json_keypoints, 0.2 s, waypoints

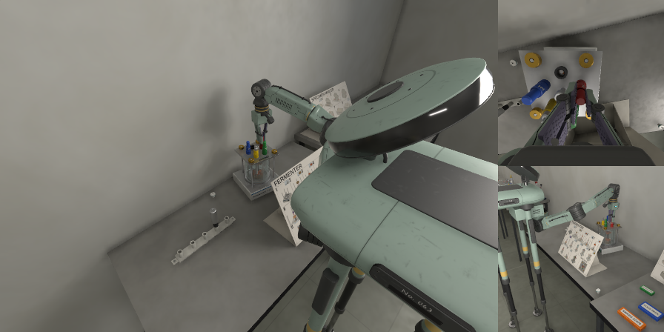R 731 -245 267, 0 0 -100, -19 -98 0, 13. Base. Camera 19 437 862, 61 -50 -61, -66 -75 -4
{"arm": {"points": [731.5, -245.4, 386.9, 734.6, -229.1, 266.9, 728.3, -261.6, 266.9]}, "base": [0.0, 0.0, 0.000]}

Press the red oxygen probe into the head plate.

{"arm": {"points": [731.6, -245.5, 389.9, 733.2, -235.4, 269.9, 729.4, -255.3, 269.9]}, "base": [0.1, -0.1, 0.000]}
